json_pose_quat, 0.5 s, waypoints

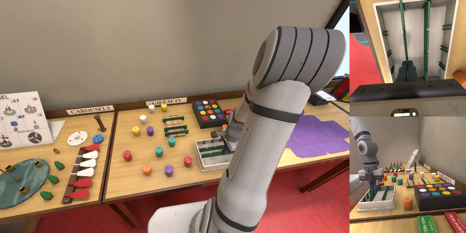R 375 -172 61, -1 0 -100, 100 2 -1, 3. Base. Camera 5 139 705, 71 -10 -69, -14 -99 0
{"arm": {"position": [0.375, -0.172, 0.061], "rotation": [0.005, -0.699, -0.715, 0.002], "gripper": 0.003}, "base": [0.000, 0.000, 0.000]}

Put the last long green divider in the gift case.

{"arm": {"position": [0.375, -0.172, 0.048], "gripper": 0.000}}
